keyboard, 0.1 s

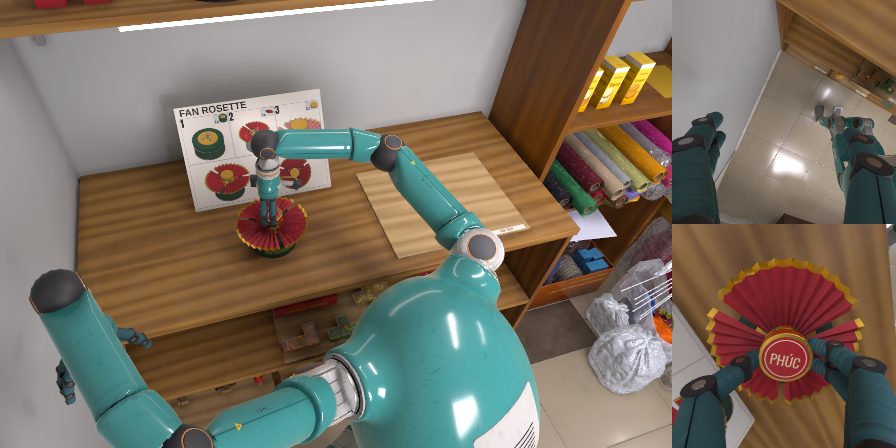R -129 980 908, 1 100 -1, -2 -1 -100, 48, tips 0 -32 145, 12 33 146, -12 33 146. L -372 852 401, 0 100 0, 74 0 67, 126, tips 0 75 145, 12 -74 147, -12 -74 147. Base. Camera 1089, 3 74 67, 100 -5 0

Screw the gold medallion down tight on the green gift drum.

R> e12 x15
